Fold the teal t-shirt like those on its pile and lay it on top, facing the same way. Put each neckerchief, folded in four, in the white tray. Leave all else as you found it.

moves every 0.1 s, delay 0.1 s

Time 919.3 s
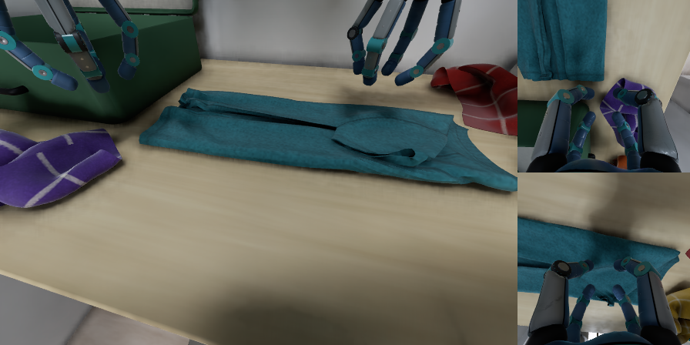C545 R543520319501600500567499426042t500472623i528500623m500528623r472500623e604432296 L457516306500600500554500416039t500527624i526500623m500474623r473500623e390454280 E492545

R499498499 L511499506500504500500 B500510522
R499499498500501500500 L510499505500503500500 B501511519
R501499497 L510498503500503500500 B502511519
R501498498 L508499504501503500500 B502512513
R504498498500501500500 L509499504501503500500 B502513510
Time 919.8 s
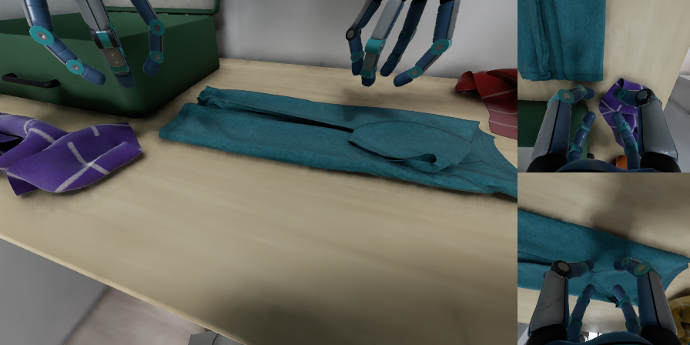C545 R542520319501600500567499426042t500472623i528500623m500528623r472500623e603432296 L463516309500600499549499413039t500527624i526500623m500474623r473500623e395455283 E492545

R505498496500502500500 L508498502500503500500 B502513508
R504499496 L505498501500502500500
R504499497500501500500 L504499501
R504499498500501500500 L504499501500501500500
R503499498500501500500
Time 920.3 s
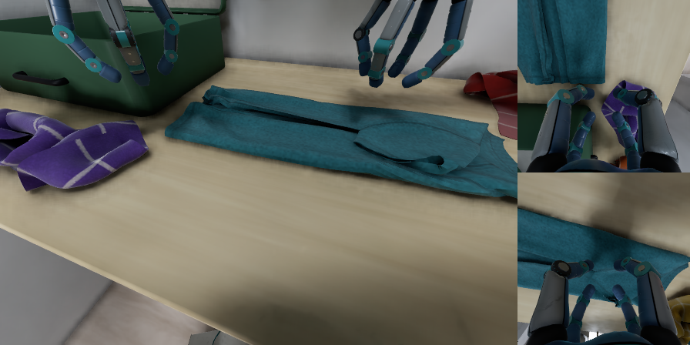C545 R545520317501600499565499424042t500472623i528500623m500528623r472500623e605432296 L466516311500600500545500411039t500527624i526500623m500474623r473500623e398455284 E492545

R502499498 L501499500500501500500
L501499500
hold
hold
hold
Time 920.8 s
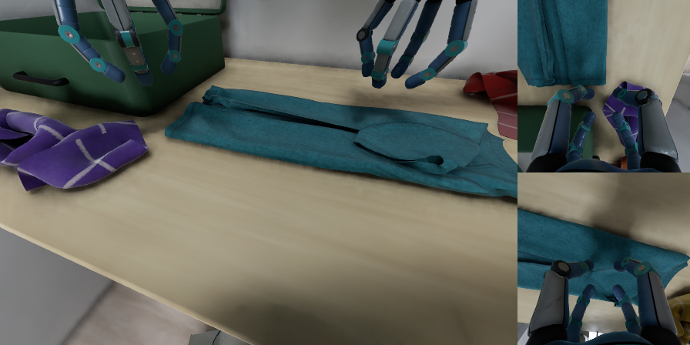C545 R545520317501600499565499424042t500472623i528500623m500528623r472500623e605432295 L467516311500600500544500410039t500527624i526500623m500474623r473500623e399455285 E492545

R494499502500501500500 L500500499t500501500i501500500m500499500r499500500 B500500500
R487499506500502500500 L501501499
R479498509500503500500 L500502498
R474499514500505500500 L501504500
R469499516500505500500 L501505501
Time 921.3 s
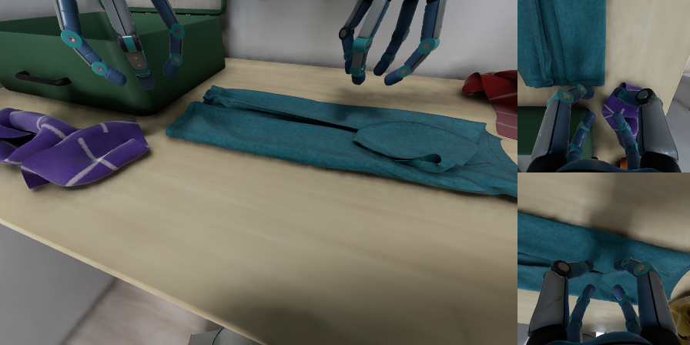C545 R538520321501600499562499421042t500472623i528500623m500528623r472500623e600433298 L467517311500600500544500410041t500528624i527500623m500473623r473500623e399456285 E492545

R467498516501505500500 L502504499
R466499516501506501500 L502504499
R466499517501506501500 L501505500
R466499517501506500500 L501505500
R466499516500506500500 L501505499
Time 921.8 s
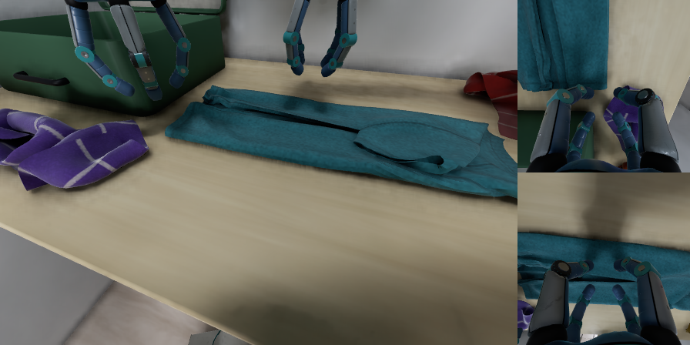C545 R520520330500600500553500415042t500472623i528500623m500528623r472500623e583436305 L468521311500600500544500410041t500528624i527500623m500473623r473500623e400458285 E492545

R465499515500506501500 L501505499
R466500516501505501500 L501505499
R466501516501504500500 L501505499
R466502516501503500500 L501505499
R466505515 L501505500
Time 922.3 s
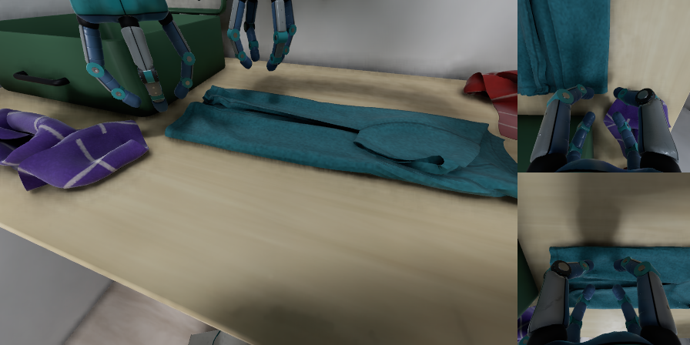C545 R501521340500600500545500411042t500472623i528500623m500528623r472500623e564443308 L468524311500600500544500410041t500528624i527500623m500473623r473500623e401460286 E492545

R467508515 L501504500
R469509513 L501504499
R473510512 L501504499
R480508509 L501503499
R486505506 L501501499501501500500
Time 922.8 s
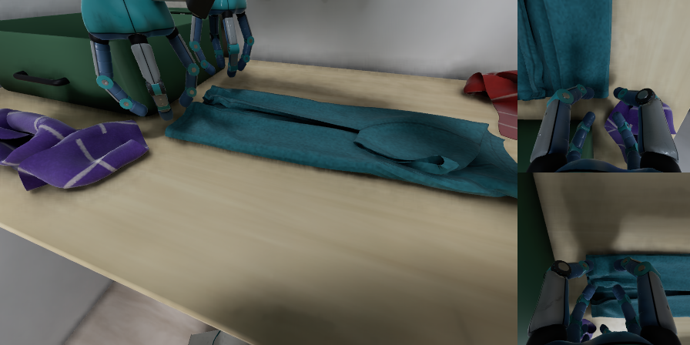C545 R484526347500600500544500410042t500472623i528500623m500528623r472500623e543455306 L469527312500600500544500410041t500528624i527500623m500473623r473500623e402462286 E492545

R492501503 L500500499
L499499499500500500500
R500499500
R500499500
hold
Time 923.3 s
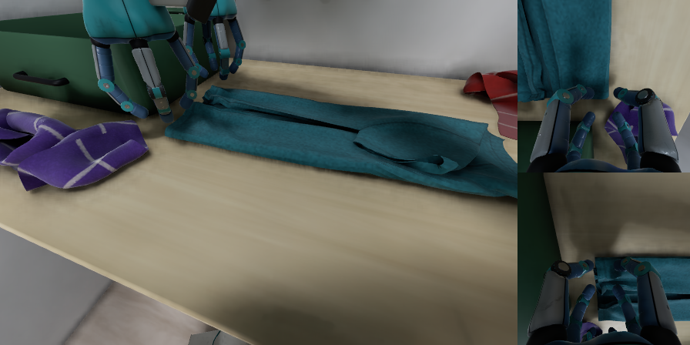C545 R481528349500600500544500410042t500472623i528500623m500528623r472500623e536459303 L468528311500600500544500410041t500528624i527500623m500473623r473500623e401462286 E492545

hold
R500500499 L501501500
R499503500 L501503500
R499507501 L500506500
R499509501 L500508500
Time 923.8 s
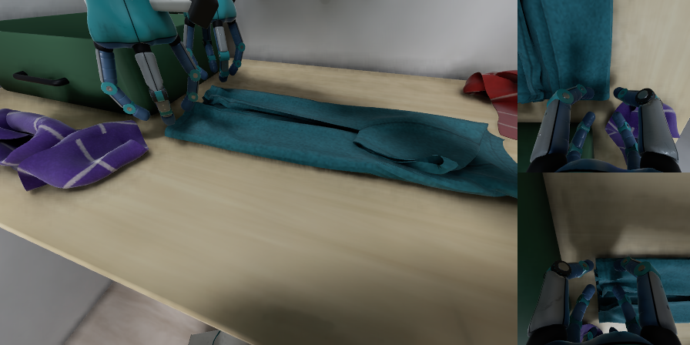C545 R481529349500600500544500410042t500472623i528500623m500528623r472500623e536460303 L469529312500600500544500410041t500528624i527500623m500473623r473500623e402463286 E492545

R499510501 L501510499
R499510500 L501511499
R500510499 L500511500
R500509499 L500510500
R500507500 L500507499
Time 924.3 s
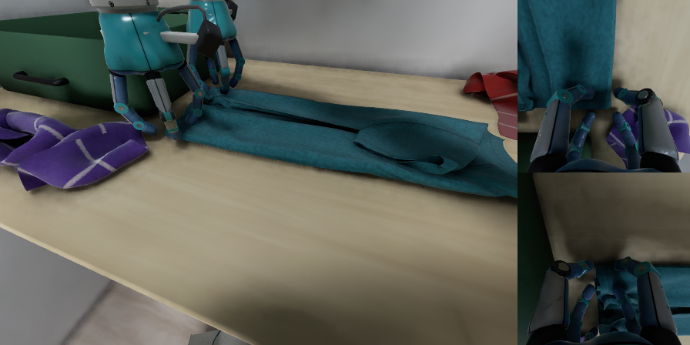C545 R481535350500600500544500410042t500472623i528500623m500528623r472500623e533465302 L469535312500600500544500410041t500528624i527500623m500473623r473500623e402466286 E492545

R500505499 L500504499
L500502499
hold
Rm500501501 Li502500501
hold
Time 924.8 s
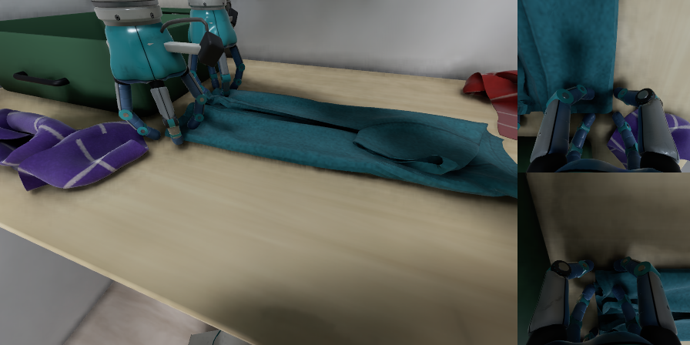C545 R481537350500600500544500410042t500472623i528500623m500527622r472500623e532467302 L469537312501600500544500410041t500528624i526500622m500473623r473500623e402468286 E492545

Rt500504500i495500500m500498501r504500500 Lt500495500i498500501m500505500r505500500
Rt500505500m500496501r505500500 L500501499t500494500i497500501m500506500r506500500
R501500499i494500500r505500500 Lt500494500i497500501m500506500r506500500
Rt500505500i494500500m500495500r506500500 L500501499t500494500i496500501m500506500r506500500
R500500499t500505500i494500500m500495500r505500500 L501501499t500494500i496500501m500506500r506500500
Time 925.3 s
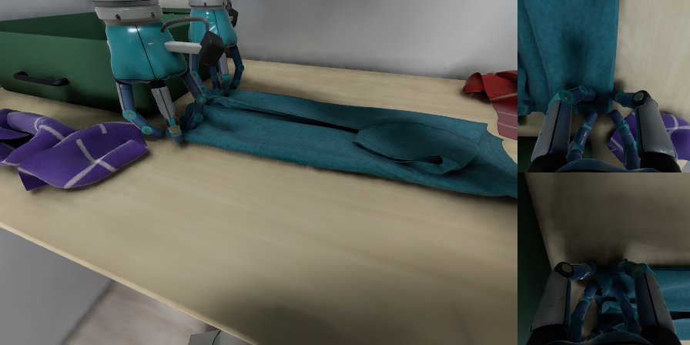C545 R481537349500600500544500410034t500477623i523500623m500524623r477500623e533467302 L469537312501600501544500410030t500521624i524500623m500478624r478500624e402468287 E492545

R500500498t500505500i494500500m500495500r506500500 Lt500494499i496500500m500506499r506500499
Rt500505500i494500500m500495500r506500500 L500501499t500494499i495500500m500506499r506500499
R500500499t500505500i494500499m500495500r506500499 L500502499t500495500i495500500m500506500r506500500
R501500498t500505500i494500499m500495500r506500499 L501501499t500495500m500505500r505500500
Rt500505500i494500500m500495500r506500500 L501501500t500495500i496500500m500505500r505500500
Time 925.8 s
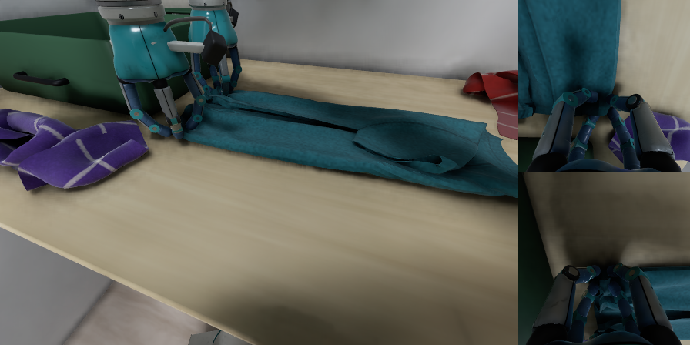C545 R481537349500600500544500410020t500485623i515500623m500518623r485500623e534466302 L470537313501600500544500410013t500513623i519500623m500486623r486500623e403468287 E492545

R501500499t500505500i494500500m500495500 Lt500494500i501500501m500506500r506500500
R500500498t500505500i494500500m500495500r505500500 L500501499t500494500m500505500r506500500
R501500498t500505500i492500499m500494500r507500500 L501501500t500493499i502500500m500506499r507500499
R501500498t500506499i491500498m500494499r507500499 Lt500498498m500507499r508500498
Rt500507499i489500500m500493499r508500498 L501502500m500508500r510500500
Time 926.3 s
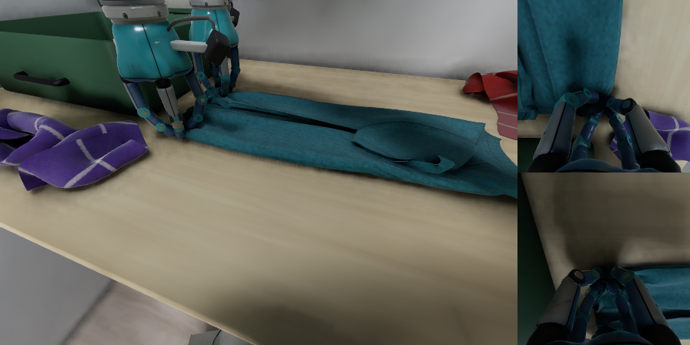C545 R482537348500600500544500410010t500490624i511500626m500514624r489500625e536465303 L471537313501600500544500410005t500509625i518500623m500491624r489500625e404468287 E492545

Rt500502499i495500497m500493499r507500499 Lm500509501r506500499
Rt500504498i491500495m500496498r507500497 Lt500492496i494500498m500513495r512500493
Rt500515491i474500485m500480488r523500486 Lt500481489i479500489m500525479r526500479
Rt500524483i460500472m500468475r535500471 Lt500472480i467500477m500534462r536500465
Rt500530476i454500459m500461465r541500460 Lt500471477i468500475m500537458r537500461
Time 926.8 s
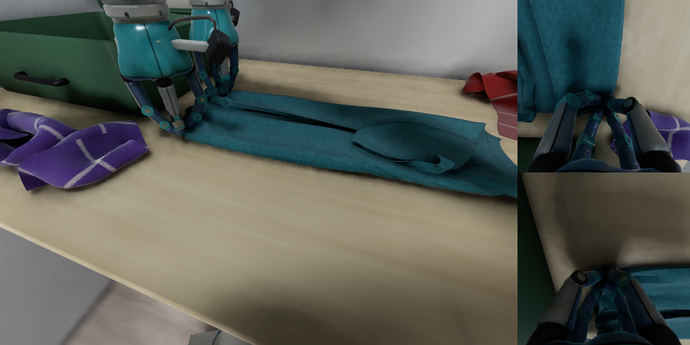C545 R482537348500600500544500410005t500492624i508500626m500511624r491500625e536464303 L471537313500600500544500410000t500508623i513500620m500495625r495500624e404468287 E492545

Ri455500458m500463466 Li471500476m500536461r537500463
Rt500529477 Lt500472478i471500477m500536462r536500464
Li471500478m500536463r535500465
hold
hold
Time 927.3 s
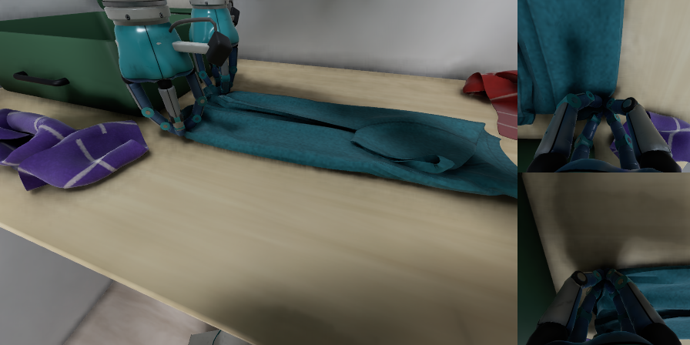C545 R482537348500600501544501410003t500493624i507500626m500510623r492500625e536464303 L471537313500600500544500410000t500507623i512500619m500495624r496500623e404468287 E492545

hold
R500499498 L500498499
R501497498 L501496499
R501493498 L502492499
R502489498 L502489498t500474479
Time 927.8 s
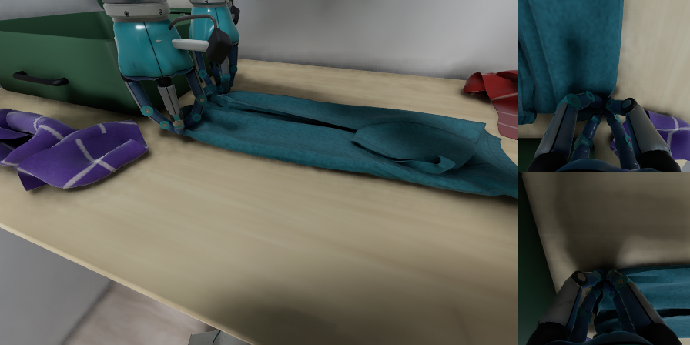C545 R482536348500600500544500410003t500493624i507500626m500509623r491500625e537464304 L471536313500600500544500410000t500506622i512500619m500495624r496500622e404468287 E492545

R503487498 L503487498
R504486497 L504486498
R506486498 L505487498
R507487497 L506487497
R507487497 L507487496
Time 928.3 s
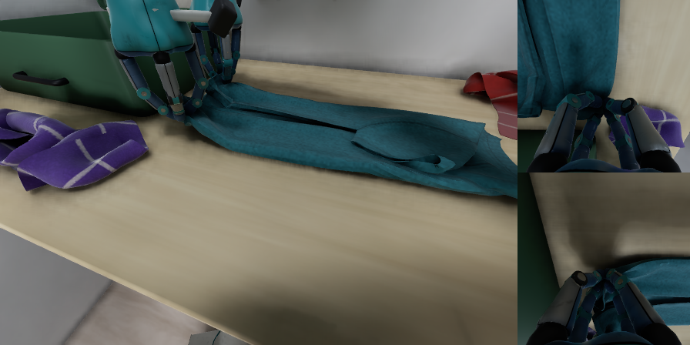C545 R484530347500600500544500410003t500493624i507500626m500509623r491500625e540458305 L473530312500600500544500410000t500506622i512500619m500495624r496500622e405464288 E492545

R508487497 L508488496
R508489496e509487502 L508489497e503497501
R507490496 L508490497e506494502
R506492497 L506492497
R505494498 L505494498
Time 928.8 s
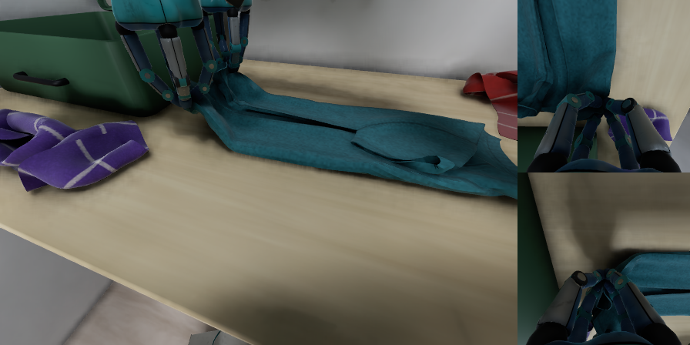C545 R488524346500600501544500410003t500493624i507500626m500509623r491500625e546452306 L477525311500600500544500410000t500506622i512500619m500495624r496500622e408461289 E492545

hold
hold
hold
hold
hold
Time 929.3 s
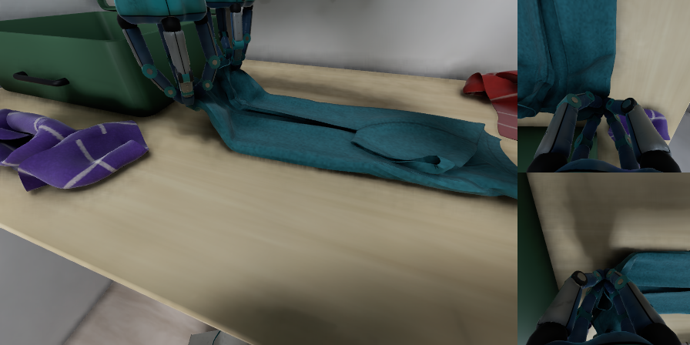C545 R489524345500600500544500410003t500493624i507500626m500509623r491500625e548450307 L478524311500600500544500410000t500506622i512500619m500495624r496500622e409460289 E492545

R503495498500500501500 L503495498
R506492497501500502500 L506492497
R510487496502500503500 L510488496
R513484495502500503500 L512485495
R515482494502500504500 L515483494
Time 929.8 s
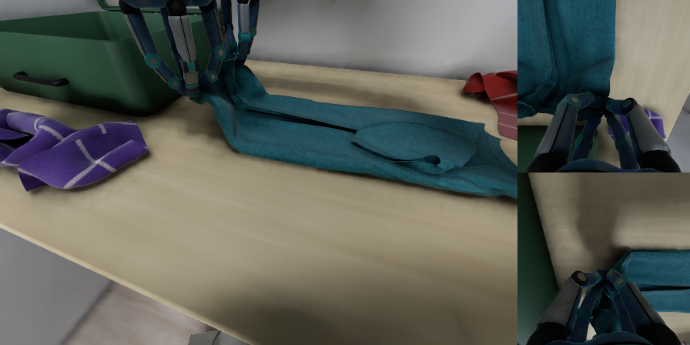C545 R492520344497600502544503410003t500493624i507500626m500509623r491500625e553447307 L481520310500600500544500410000t500506622i512500619m500495624r496500622e411459289 E492545

R516483493502500505500 L517482494
R518482493502500505500 L518482493
R519483493502500504500 L518483493
R519484493502500504500 L518484493
R519485493503500505500 L518485493
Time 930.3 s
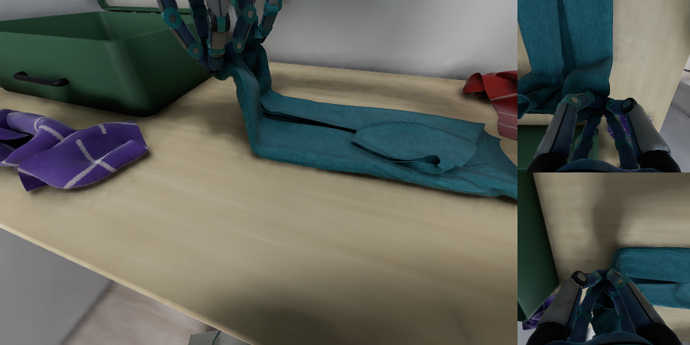C545 R501511341489599506543511411003t500493624i507500626m500509623r491500625e568438307 L490511306500600500544500410000t500506622i512500619m500495624r496500622e418454291 E492545

R519486492504500505500 L519486493
R520487492505500505500 L520487492
R520487492505500506500 L520487492
R521488492505500506500 L521487493
R522489492506501506500 L521488492
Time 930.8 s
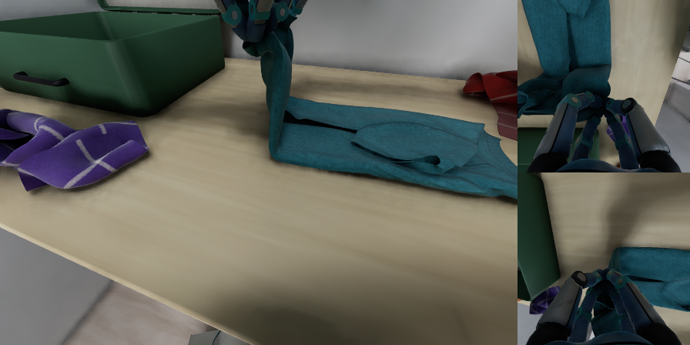C545 R512504337478596515542523412003t500493624i507500626m500509623r491500625e585431303 L501505303500600500544500410000t500506622i512500619m500495624r496500622e428450291 E492545

R522490492506501506500 L521490492
R520491491505500505500e528493485 L520491492
R518492492505500505500e525494485 L518492493
R514494494504500504500 L514493495
R511495496502500503500 L510495496
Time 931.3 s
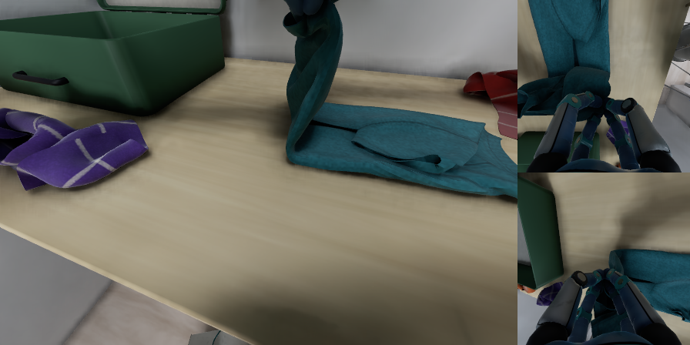C545 R522500334469592525538536415003t500493624i507500626m500509623r492500625e602427295 L511500299500600500544500410000t500506622i512500619m500495624r496500622e438447291 E492545

R506497497501500501500 L505497497
hold
L500499499
hold
hold
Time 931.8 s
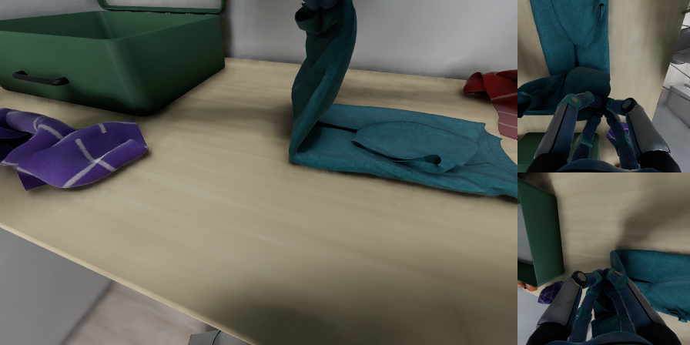C545 R524499333467591526537538415003t500493624i507500626m500509623r492500625e606427292 L513499298500600500544500410000t500506622i512500619m500495624r496500622e441446291 E492545

R499499500
L499499499 B500500499
B500500498
R499498499 L499498500 B500500496
R498498499501499500500 L499498499500499500500 B500500493
R498498499 L499498499 B500500491
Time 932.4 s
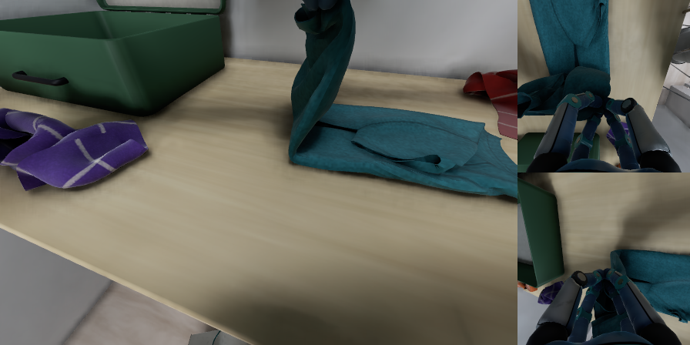C545 R524499333467591526537538415003t500493624i507500626m500509623r492500625e605427293 L513499298500600500544500410000t500506622i512500619m500495624r496500622e441447291 E492545

R498498499 L498498499 B500500490
R496499500500499500500 L497499499500499500500 B500499490
R494499501500498500500 L496499499500498500500 B500499489
R493499501500498500500 L495499500500498500500 B500498488
R492498500500498501500 L495499500500498500500 B500498487
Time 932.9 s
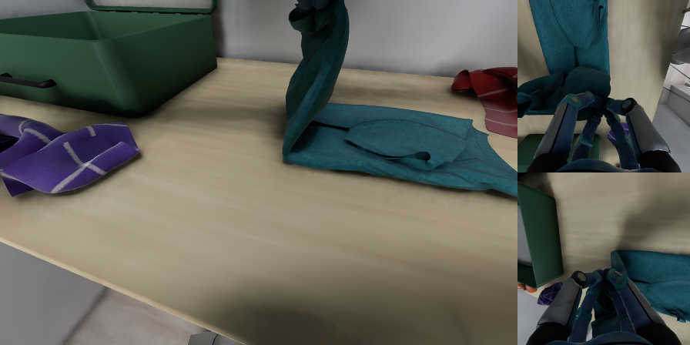C545 R522499334467591526539538417003t500493624i507500626m500509623r492500625e604427294 L511499298500600500546500411000t500506622i512500619m500495624r496500622e439446291 E492545

R491498500500498501500 L494499500500498500500 B500497486
R491498501500498500500 L494498500500498500500 B500497485
R490499501500497500500 L493498500500497500500 B500496484
R489499500500497500500 L492499499500497500500 B500495483
R489499501500497500500 L492499499500497500500 B500495483
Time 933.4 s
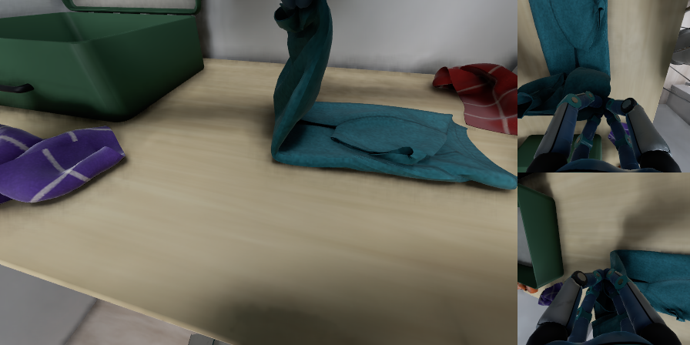C545 R517499334465591524543538418003t500493624i507500626m500509623r492500625e600428296 L508499299500600500550500413000t500506622i512500619m500495624r496500622e436446291 E492545

R487498501500496500500 L492499500500497500500 B499494482
R486498501500496500500 L491499500500496500500 B499493481
R486498499500497500500 L490498499501496500500 B499492479
R486499500501497500500 L491498499500496500500 B499491480
R484499500501496500500 L490499499500496500500 B498490480
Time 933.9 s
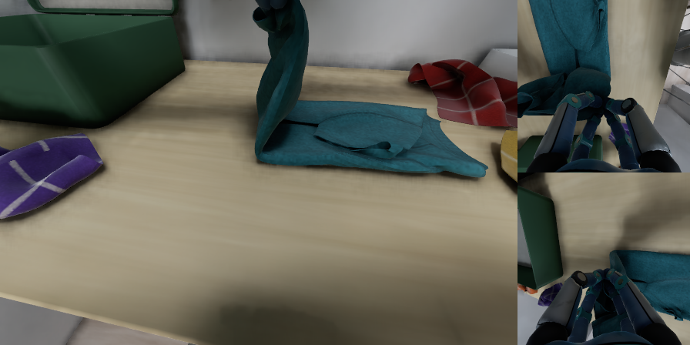C545 R510499335464591522548538421003t500493624i507500626m500509623r492500625e594429299 L503499299500600500555500417000t500506622i512500619m500495624r496500622e431446291 E492545

R484498500500495501500 L489499498500496500500 B497489480
R483498499500495501500 L488498498500496500500 B497488477
R485498499500496500500 L490498498500496500500 B497487476
R485499499500496500500 L490499499500496500500 B497486477
R483499498500496500500 L488499498500495500500 B497485476
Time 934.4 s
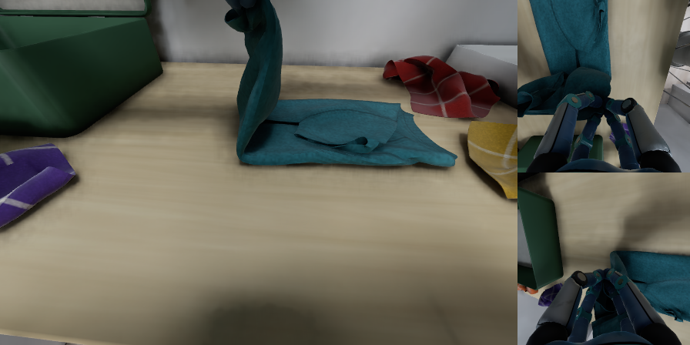C545 R501499336462591519554539425003t500493624i507500626m500509623r492500625e587431302 L497499299500600500562500421000t500506622i512500619m500495624r496500622e425446291 E492545

R482498498500496500500e483501504 L488499497500495501500 B497484476
R481498497500495500500e483502504 L488499497500495501500 B496483476
R482498497500495500500e485502503 L488498497500495500500 B496482476
R483499497500495500500 L488498496500495500500 B497481473
R483498497501495501500 L490498497500496500500 B497480474
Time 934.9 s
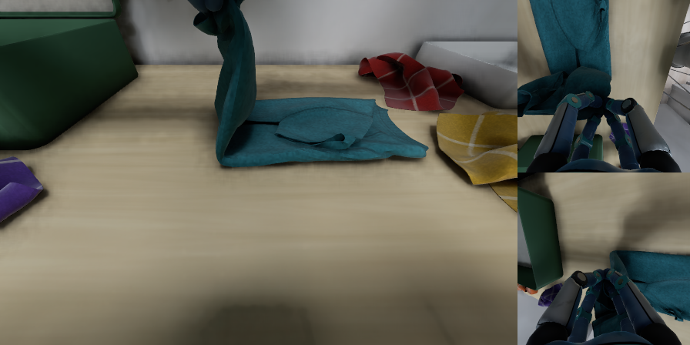C545 R491499335461591515561538430003t500493624i507500626m500509623r492500625e579432304 L491499298500600500569500428000t500506622i512500619m500495624r496500622e419446289 E492545

R481499497500495501500 L488499497500496500500 B497478478
R480498495500495500500 L486499495500495500500 B497478475
R482498494500495500500 L488498494500495500500 B497476476
R483499495500495500500 L489499495500495500500 B497475475
R483499495501496500500 L489499495500495500500 B497474475
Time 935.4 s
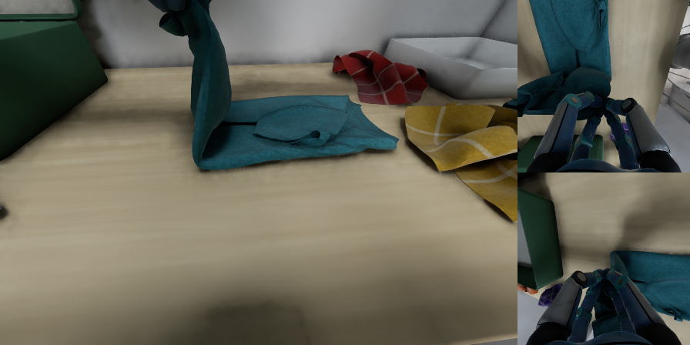C545 R481499333459591511567538437003t500493624i507500626m500509623r492500625e570435306 L484499296500600500575500434000t500506622i512500619m500495624r496500622e412446288 E492545

R483499494501496500500 L489499495500495500500 B498473475
R483498493500495500500 L489498495500496500500 B499472475
R484498495500495500500 L490498495500496500500 B499471479
R482499494500495500500 L488499494500495500500 B499470481
R483498491500495500500 L488498493500495500500 B499469477
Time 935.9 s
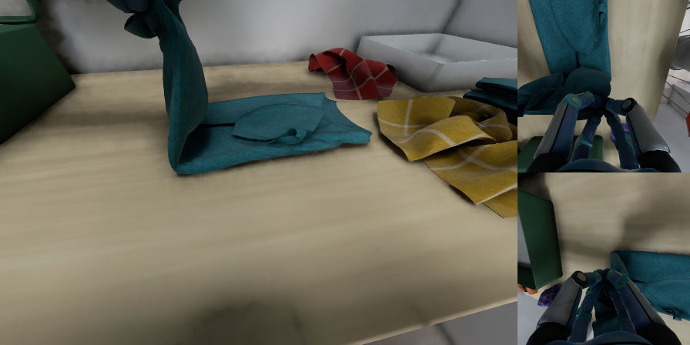C545 R471499330459591508573538443003t500493624i507500626m500509623r491500625e562437306 L478499294500600500581500441000t500506622i512500619m500495624r496500622e406445285 E492545

R487498493500496501500 L491498494500496500500 B500468478
R487499494500497501500 L492499495500496500500 B500468476
R488499495500497500500 L493499495500496500500e494497496 B501466480
R486499492500496500500 L491499494500496500500e492496495 B502466479
R488498493500496500500 L492499494500497501500 B502465483
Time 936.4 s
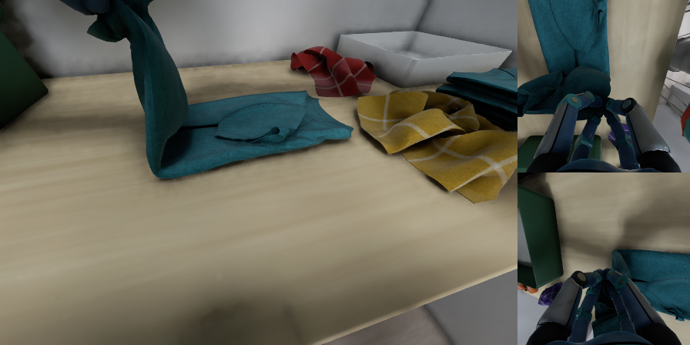C545 R463499327458591505577538448003t500493623i507500626m500509623r492500625e555439306 L472499292500600500585500448000t500506622i512500619m500495624r496500622e400444283 E492545

R486499493500496500500 L491499494500496500500 B503464486
R486498491501496500500 L491498493500496500500 B503464481
R491498495500497500500 L494498496500497500500 B504463487
R490499494500497500500 L493499495500497500500 B504462486
R491498494500497500500 L494499494500497500500 B505462489
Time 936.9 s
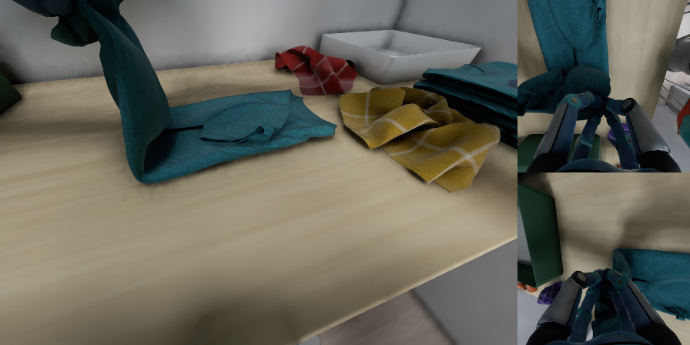C545 R456499324458591502580538454003t500493623i507500626m500509623r491500625e549441305 L468499289500600500589500454000t500506622i512500619m500495624r496500622e396444281 E492545

R490498493500497500500 L495498494500497500500 B505461489
R492498495500498501500 L496498496500498500500 B505461494
R491499493500498500500 L494499495500498500500 B505460495
R493499495500498500500 L495499495500498500500 B505460494
R496498496 L497498497 B504460495
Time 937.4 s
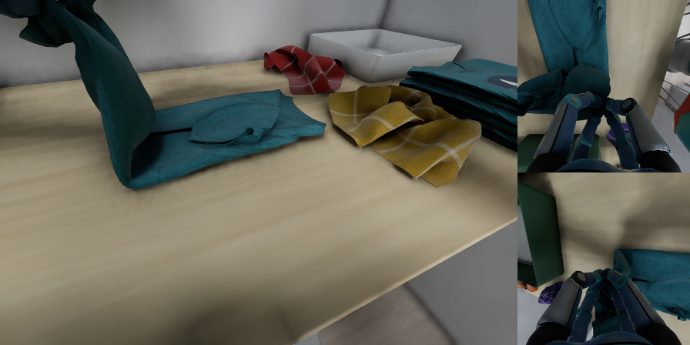C545 R451499321458591499582538458003t500493623i507500626m500509623r491500625e544442304 L465499287500600500591500458000t500506622i512500619m500495624r496500622e393443278 E492545

R497499496500499500500 L498498497500499500500 B504459496
R498498497501499500500 B505459495
R499499499
R498499499500499500500 L499499499500499500500
R496498496 L498499497
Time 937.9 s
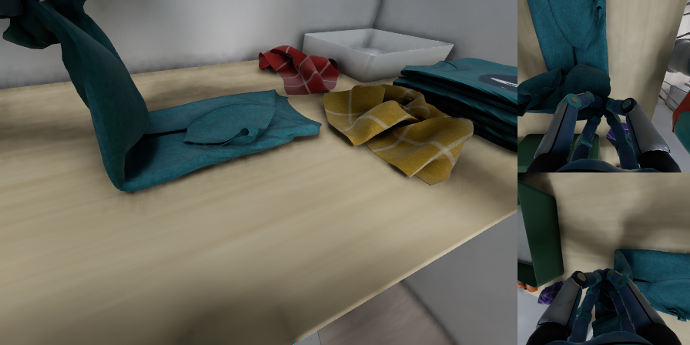C545 R449499319458591499583539460003t500493623i507500626m500509623r491500625e542442303 L463499286500600500592500460000t500506622i512500619m500495624r496500622e391443278 E492545

R497498497500499500500 L498499498500499500500
hold
R501499499
R501499499
R501499500
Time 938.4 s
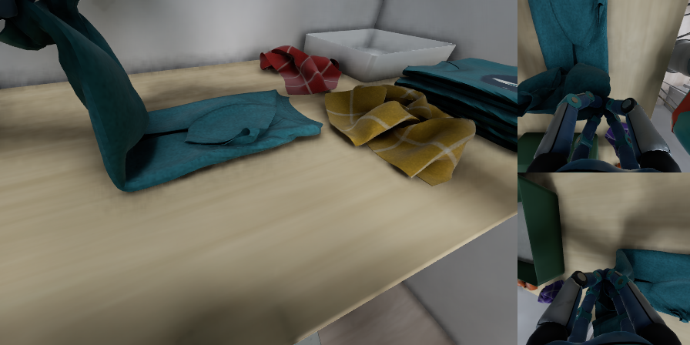C545 R448499319458591498584538461003t500493623i507500626m500509623r491500625e541443303 L463499285500600500592500461000t500506622i512500619m500495624r496500622e391443277 E492545

L501499500
hold
R501498499
R500498499 B500500500
hold
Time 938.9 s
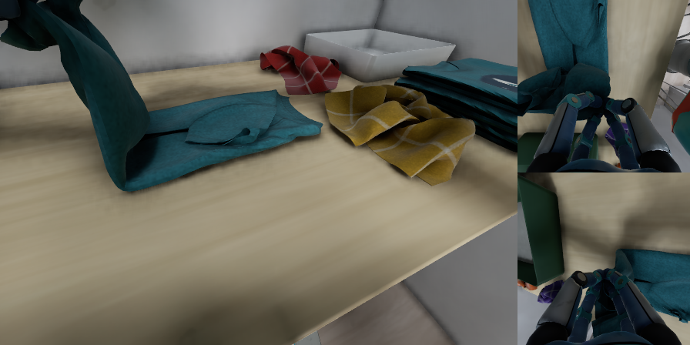C545 R449499319458591498584538461003t500493623i507500626m500509623r491500625e541443303 L463499286500600500592500461000t500506622i512500619m500495624r496500622e391443278 E492545

hold
R496500497500499500500 L497499499500499500500
hold
R500498497
R503497499 L503498499
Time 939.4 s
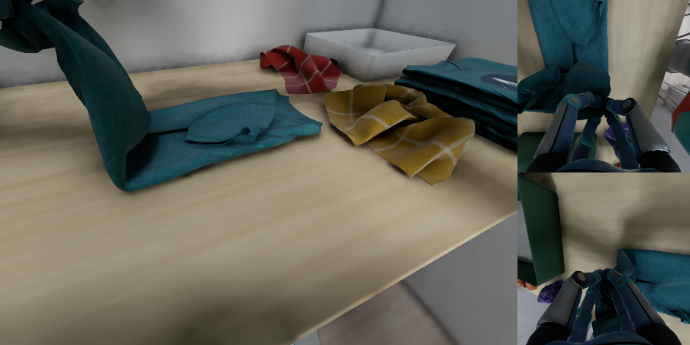C545 R448500319458591498584538462002t500493623i507500626m500509623r491500625e541443302 L462500285500600500593500462000t500506622i512500619m500495624r496500622e391443277 E492545

L502499501500501500500
R502499501
hold
hold
hold
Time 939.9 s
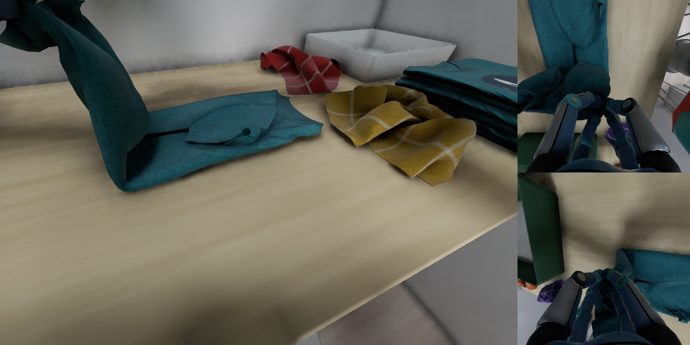C545 R449499319458591498584539462002t500493623i507500626m500509623r491500625e541443303 L463500286500600500592500461000t500506622i512500619m500495624r496500622e391443278 E492545

R500499500500501500500
R501499500 L502498500
R504499501 L505498501
R509499503499500501500 L508499503
R514500506498500501500 L512500505
